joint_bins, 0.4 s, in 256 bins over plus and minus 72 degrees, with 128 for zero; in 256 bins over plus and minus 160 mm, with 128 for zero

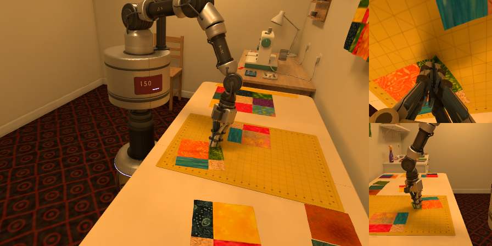R joints -23 72 78 -24 36 120, 548 149 768, 5 -24 -97, 97 22 0, 1. Torso joints 118. Camera 1199 -369 1305, -76 43 -48, 46 88 5

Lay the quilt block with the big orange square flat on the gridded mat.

128 128 128 128 128 128 88 128
